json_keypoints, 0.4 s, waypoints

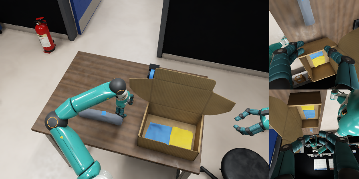R 438 -266 390, -1 70 -71, -100 0 1, 25, tips 0 -22 146, 12 21 147, -12 21 147. L 477 230 227, 17 -10 -98, 94 -30 19, 55, tips 0 37 145, 12 -35 147, -12 -35 146. Base. Camera -82 41 1184, 58 15 -80, 27 -96 1
{"right": {"points": [438.7, -350.3, 475.3, 460.7, -265.7, 390.0, 415.5, -265.8, 390.3], "thumb": [0.0, -21.7, 145.8], "index": [11.5, 20.7, 147.2], "middle": [-11.5, 20.6, 147.0]}, "left": {"points": [457.3, 241.6, 344.9, 512.7, 218.5, 234.3, 442.1, 240.9, 220.0], "thumb": [0.0, 37.1, 145.5], "index": [11.5, -35.5, 147.0], "middle": [-11.5, -35.5, 146.5]}, "base": [0.0, 0.0, 0.000]}

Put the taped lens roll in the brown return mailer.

{"right": {"points": [438.9, -350.7, 474.9, 460.9, -266.1, 389.6, 415.6, -266.2, 389.9], "thumb": [0.0, -21.0, 145.7], "index": [11.5, 20.3, 147.2], "middle": [-11.5, 20.7, 147.0]}, "left": {"points": [473.4, 345.8, 294.7, 531.3, 338.4, 182.1, 450.7, 346.8, 169.9], "thumb": [0.0, 40.6, 145.4], "index": [11.5, -39.7, 147.0], "middle": [-11.5, -40.1, 146.5]}, "base": [0.0, 0.1, 0.000]}
